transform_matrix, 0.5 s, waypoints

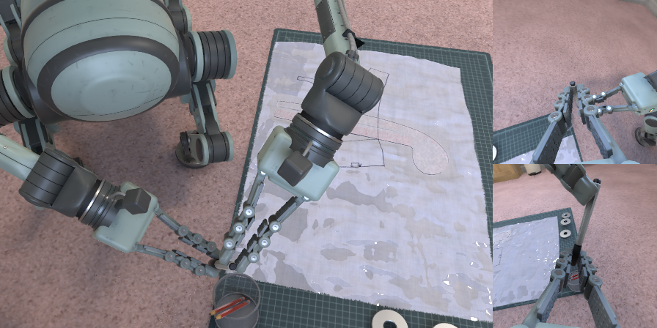R 564 70 241, 46 71 -53, 68 -67 -30, 11. L 608 99 329, 32 -65 -69, -57 -72 40, 10. Camera 860 14 850, -58 21 -79, 33 95 2
right matrix: 0.569 0.679 0.463 0.564 0.222 -0.669 0.709 0.070 0.792 -0.301 -0.531 0.241; gripper: 0.011
left matrix: 0.758 -0.569 0.320 0.608 -0.265 -0.717 -0.645 0.099 0.596 0.404 -0.694 0.329; gripper: 0.010

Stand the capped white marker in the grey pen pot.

right matrix: 0.554 0.678 0.483 0.571 0.199 -0.671 0.714 0.071 0.808 -0.299 -0.507 0.252; gripper: 0.000
left matrix: 0.769 -0.567 0.294 0.600 -0.288 -0.719 -0.633 0.097 0.571 0.403 -0.716 0.316; gripper: 0.000
